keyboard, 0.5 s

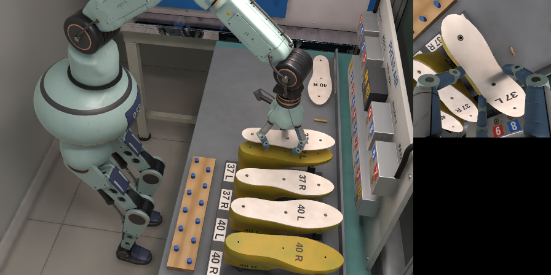R 205 957 868, 1 100 1, 95 -1 31, 76, tips 0 -43 146, 44 25 147, -39 23 147. Base. Camera 1137, 0 74 68, 100 0 0

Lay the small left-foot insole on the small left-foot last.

> a3 f24 s20 x15
